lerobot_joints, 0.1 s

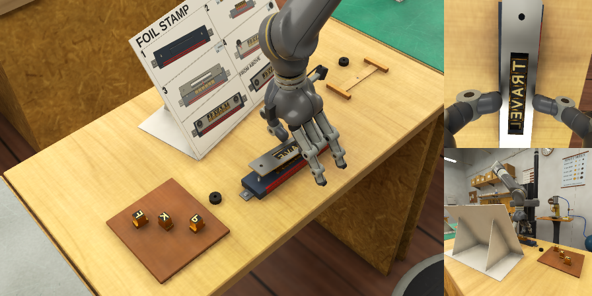R joints -7 63 48 99 136 -60 96, 461 364 52, -4 -5 -100, -100 -6 4, 35, tips 0 -31 159, 30 103 172, 0 27 161, -30 103 172. Torso joints 911. Camera -109 920 882, 58 -38 -72, -61 -79 -7
{"j1.pos": -7.5, "j2.pos": 63.5, "j3.pos": 47.6, "j4.pos": 99.0, "j5.pos": 136.2, "j6.pos": -60.0, "j7.pos": 96.3, "grip.pos": 23, "thumb_x.pos": 0.0, "thumb_y.pos": -31.1, "thumb_z.pos": 158.6, "index_x.pos": 30.3, "index_y.pos": 102.6, "index_z.pos": 172.0, "middle_x.pos": 0.0, "middle_y.pos": 27.4, "middle_z.pos": 160.5, "ring_x.pos": -30.3, "ring_y.pos": 103.4, "ring_z.pos": 172.0, "t1.pos": 911.1}

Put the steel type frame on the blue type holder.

{"j1.pos": -7.5, "j2.pos": 63.4, "j3.pos": 47.7, "j4.pos": 99.0, "j5.pos": 136.2, "j6.pos": -60.0, "j7.pos": 96.4, "grip.pos": 14, "thumb_x.pos": 0.0, "thumb_y.pos": -23.1, "thumb_z.pos": 154.6, "index_x.pos": 30.3, "index_y.pos": 96.6, "index_z.pos": 175.0, "middle_x.pos": 0.0, "middle_y.pos": 14.4, "middle_z.pos": 154.6, "ring_x.pos": -30.3, "ring_y.pos": 96.4, "ring_z.pos": 175.0, "t1.pos": 911.2}
